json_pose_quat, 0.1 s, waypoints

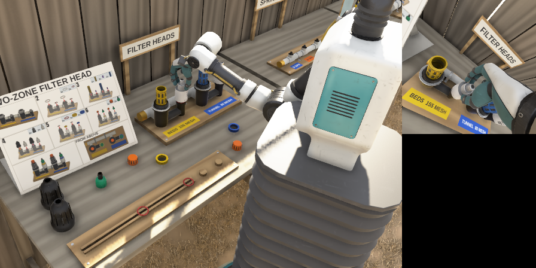R 545 -286 156, -1 -1 -100, 95 -32 -1, 35, tips 15 22 124, 24 72 125, 6 71 125, -10 41 63, -22 39 59. Base. Camera -16 839 987, 29 -70 -65, -90 -43 6
{"arm": {"position": [0.545, -0.286, 0.156], "rotation": [0.000, -0.811, -0.585, 0.005], "gripper": 0.035, "thumb": [0.015, 0.022, 0.124], "index": [0.024, 0.072, 0.125], "middle": [0.006, 0.071, 0.125], "ring": [-0.010, 0.041, 0.063], "little": [-0.022, 0.039, 0.059]}, "base": [0.000, 0.000, 0.000]}

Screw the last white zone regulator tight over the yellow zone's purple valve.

{"arm": {"position": [0.546, -0.286, 0.156], "rotation": [0.001, -0.572, -0.820, 0.003], "thumb": [0.015, 0.020, 0.124], "index": [0.025, 0.073, 0.125], "middle": [0.007, 0.071, 0.125], "ring": [-0.010, 0.041, 0.065], "little": [-0.021, 0.039, 0.059]}, "base": [0.000, 0.000, -0.001]}
